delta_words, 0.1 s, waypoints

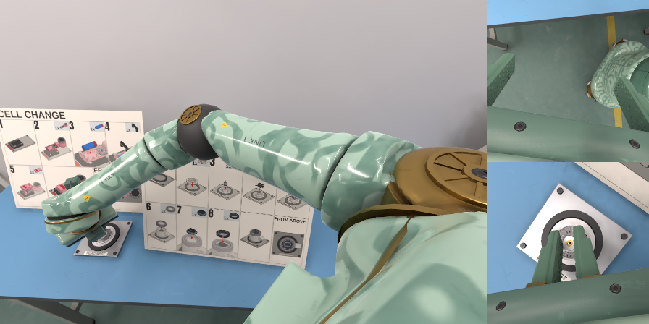R -385 531 300, -34 88 33, 71 1 71, 14. L -367 363 17, 11 90 42, 93 5 -36, 110. Base. Head -48 44. Camera 584, 0 69 72, 100 0 0

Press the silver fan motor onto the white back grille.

R right 1 down 8 near 1 close 14 L right 0 tipaway 0 B500500500 E501500
